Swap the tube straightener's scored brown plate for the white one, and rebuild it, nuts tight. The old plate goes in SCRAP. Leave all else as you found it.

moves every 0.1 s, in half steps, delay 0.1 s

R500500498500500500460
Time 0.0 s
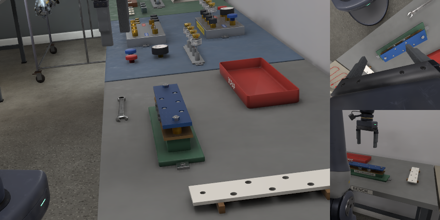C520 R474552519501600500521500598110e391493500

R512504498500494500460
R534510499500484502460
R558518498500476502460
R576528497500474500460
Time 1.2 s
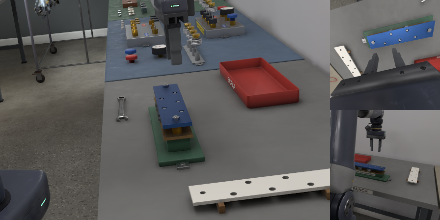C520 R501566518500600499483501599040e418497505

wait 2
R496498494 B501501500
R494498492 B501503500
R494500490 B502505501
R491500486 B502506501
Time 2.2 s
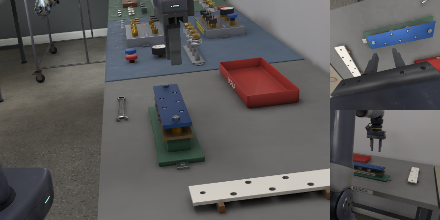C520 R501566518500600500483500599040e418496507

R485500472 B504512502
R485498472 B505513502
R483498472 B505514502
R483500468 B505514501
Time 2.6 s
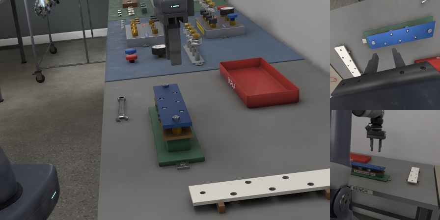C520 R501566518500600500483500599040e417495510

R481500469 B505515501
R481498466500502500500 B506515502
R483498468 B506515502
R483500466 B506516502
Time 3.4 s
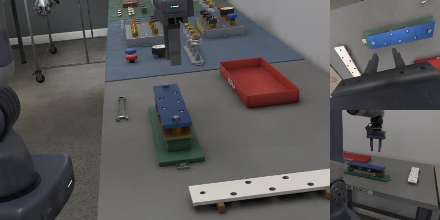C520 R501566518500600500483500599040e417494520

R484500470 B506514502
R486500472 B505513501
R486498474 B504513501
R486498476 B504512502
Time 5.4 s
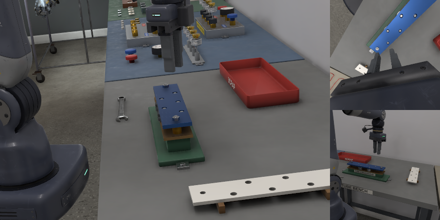C520 R500570515500600500550500586028e419493531

R498532478498604500500
R498534476500606500500
R498534476500606500500
R498534478500604500500
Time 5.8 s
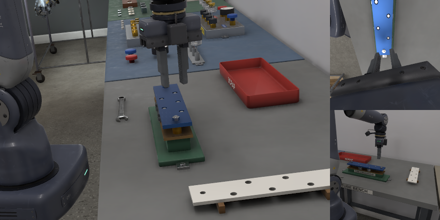C520 R500577510500600500597500526028e421493530

R498532482498604498500
R498528484498604498500
R498526490500604500500
R498524492500604500500
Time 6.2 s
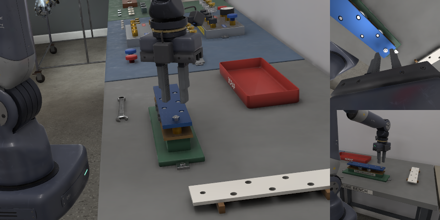C520 R500584506500600500587500450028e424494529

R498522496498604500500
R498520498498598500500
R500522500500574500500
R500522498500542500500
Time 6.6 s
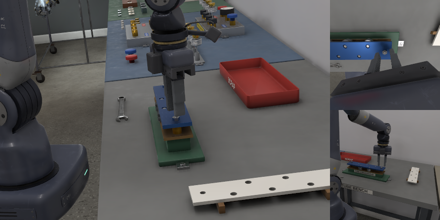C520 R500589505500600499528500404028e426494528

R498514500500518500500
hold
R500498500
hold
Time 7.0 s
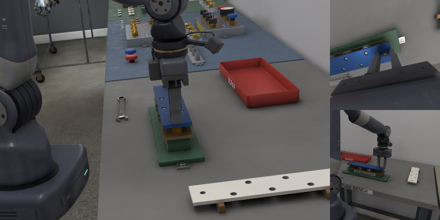C520 R499592505500600500509500400028e427495527

hold
hold
R498500500500500498493
R496500500500500498472
R496500498
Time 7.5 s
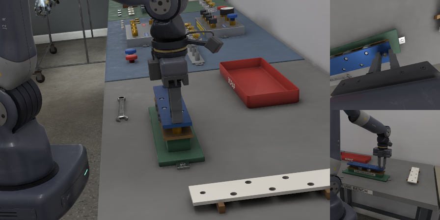C520 R499592505501600500509500400018e427495527

hold
R498500498
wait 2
R498500498500456500500
R498500498500410498500
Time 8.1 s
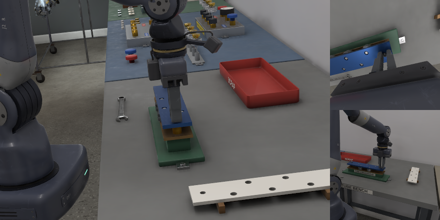C520 R499592505501600500512500401012e427494528

R498500498500390498500
R498500498500390500500
R498500498498388500500
R498500498498390500500
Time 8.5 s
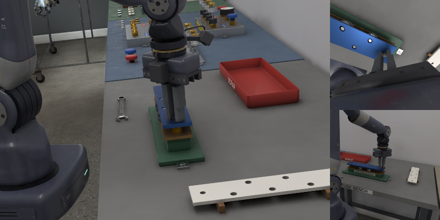C520 R499592505501600500580499440012e426494527

R498500498498390500500
R498500498498390500500
R498500498498388500500
R498500498500388500500
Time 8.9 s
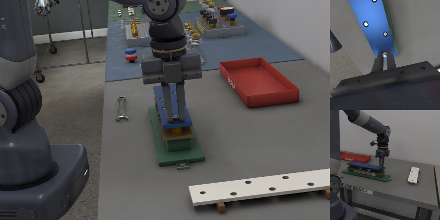C520 R499592505501600500599499517012e426494528

R498500498500390500500
R498500498498390500500
R498500498498390500500
R498500498500392500500
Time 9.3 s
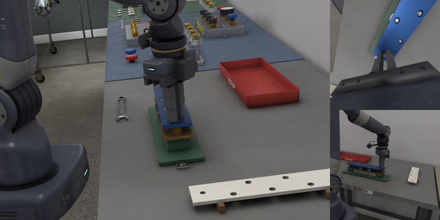C520 R499592505501600500554499584012e426494528

R500500498500392500500
R500500498498390500500
R500500498498390500500
R500500498498388500500
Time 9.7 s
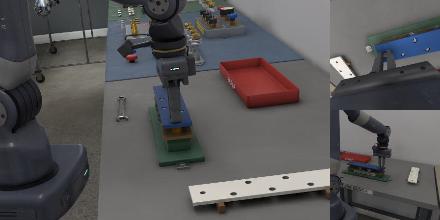C520 R499592505501600500477500597012e426494528

R500500498500390500500
R498500498500392500500
R498500498500390498500
R498500498500392498500
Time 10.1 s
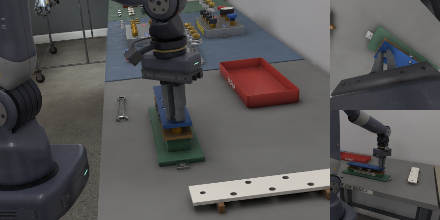C520 R499592505501600500413501549012e427494527

R498500498498392500500
R498500498498390500500
R498500498498388500500
R498500498500390500500
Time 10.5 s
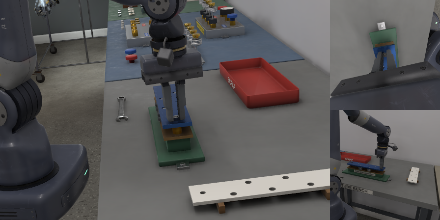C520 R499592505501600500405501470012e426494528

R498500498500390500500
R498500498500400500500
R498500498500438498500
R498500498500476498500
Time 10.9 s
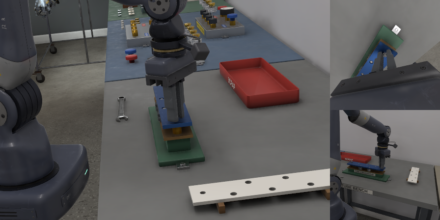C520 R499592505501600500451501413012e427494527

hold
hold
R498500498498502500510
R498500498498502500507
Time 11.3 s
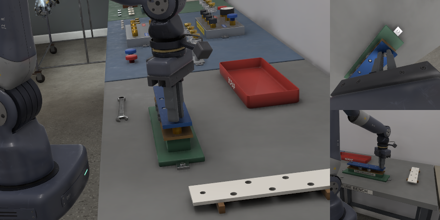C520 R499592505501600500455501410013e426494528

hold
hold
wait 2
R500500500502544500500
R500500500502590500500
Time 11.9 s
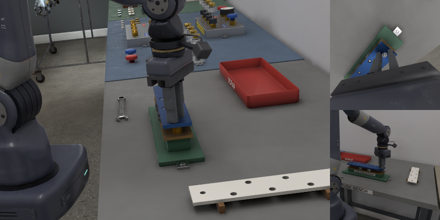C520 R499592505501600500455500411019e426494528

R498498500500606500500
R498498500500606500500
R498500500502608500500
R500500498502608500500
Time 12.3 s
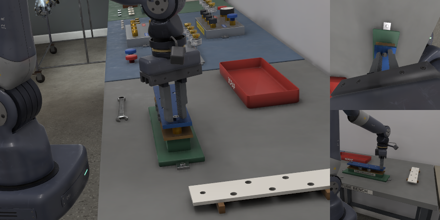C520 R499592505502600500407501463019e426494528

R500500498500608502500
R500500500500608502500
R498500500500610500500
R498498500500610500500
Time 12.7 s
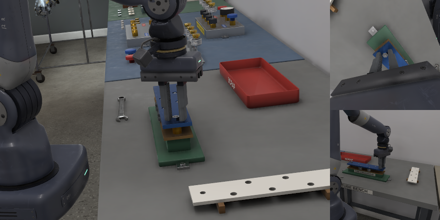C520 R499592505501600500409501541019e427494528

R500498500502608500500
R500500500502606500500
R498500498500608500500
R498500498500608500500
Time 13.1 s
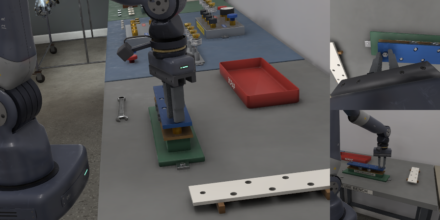C520 R499592505501600500467500594019e426494528

R500498500500608500500
R500498500500608500500
R500500500500608500500
R498500500502606500500
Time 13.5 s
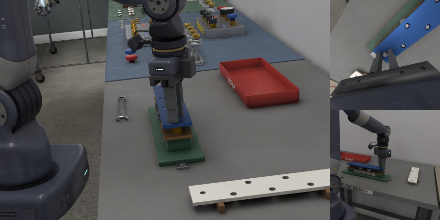C520 R499592505501600500545500589019e426494528

R498500500502608500500
R498500500500608500500
R500500500500608500500
R500498500500606500500
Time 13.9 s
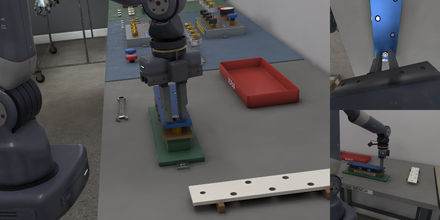C520 R499592505501600500596499529019e426494528

R500498498500608500500
R500500498500608500500
R498500500500606500500
R498500500500602500500
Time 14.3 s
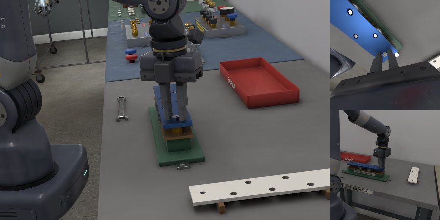C520 R499592505501600500588499452019e427494527

R498498500500564498500
hold
hold
R500500500500500500481
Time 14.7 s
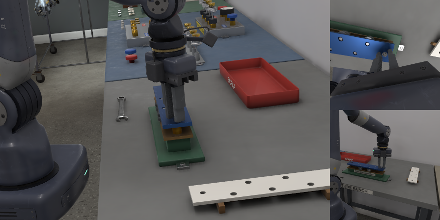C520 R499592505501600500555499416019e426494528

hold
hold
hold
hold
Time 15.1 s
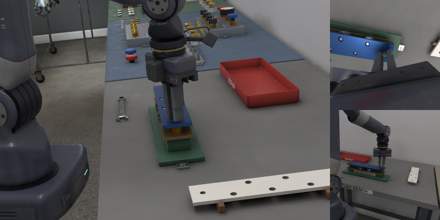C520 R499592505501600500555499416012e426494528

hold
R500500498500454500500
R500500498500410500500
R500500498500394500500
R500500498500394500500
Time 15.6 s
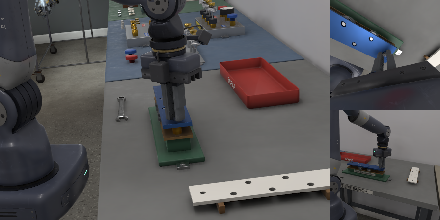C520 R499592505501600500584499446012e426494528

R500500500500394500500
R498500500498392500500
R498500500498392500500
R498500500500392500500
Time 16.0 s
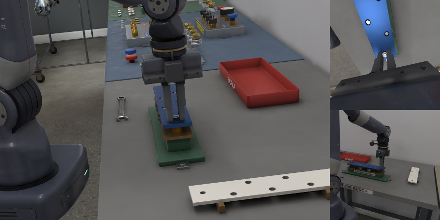C520 R499592505501600500597499524012e426494528

R498500500500392500500
R498500498500392500500
R498500498500392500500
R498500498500392500500
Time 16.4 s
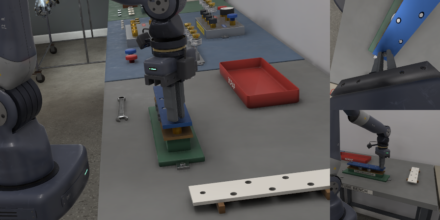C520 R499592505501600500550499586012e426494528

R498500498498394500500
R498500498498392500500
R498500498498392500500
R498500498498392500500
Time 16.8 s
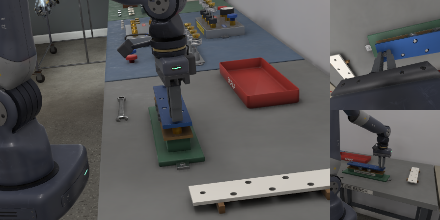C520 R499592505501600500473500596012e426494528

R498500498498390500500
R498500498500392500500
R498500496500392500500
R498500496498392500500
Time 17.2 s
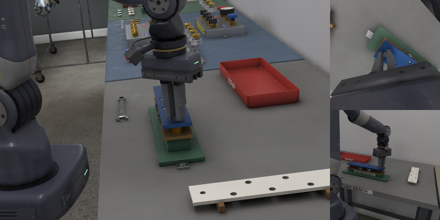C520 R499592505501600500412501548012e426494528

R498500496498390500500
R498500496498392498500
R498500496498394498500
R498500496498394500500
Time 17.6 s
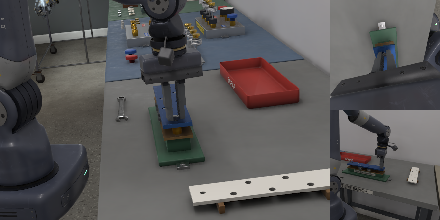C520 R499592505501600500405501469012e426494528

R500500496498392500500
R500500496498398500510
R500500496500436500507
hold
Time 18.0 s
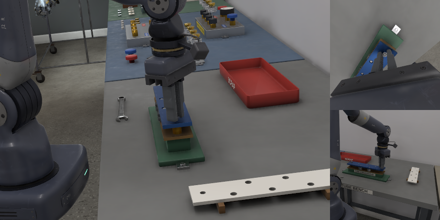C520 R499592505501600500451500413018e426494528

hold
hold
hold
R498498500500544500500
R498498500500588500500
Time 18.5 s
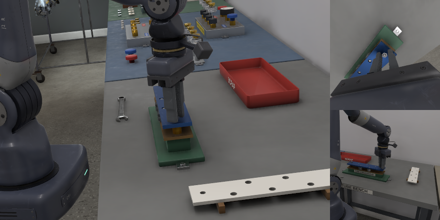C520 R499592505501600500451501413019e427494527

R500500500500606500500
R500500500500608500500
R500500500500608500500
R498500500500606500500
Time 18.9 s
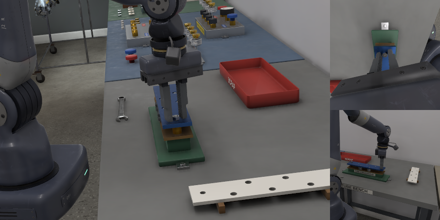C520 R499592505501600500404501473019e426494528

R498500500500608500500
R498498500500606500500
R500498500502608500500
R500500500502610500500
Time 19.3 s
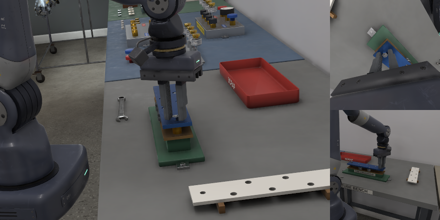C520 R499592505501600500413501550019e426494528

R500500498500608500500
R498500498500608500500
R498500500502608500500
R498500500502608500500
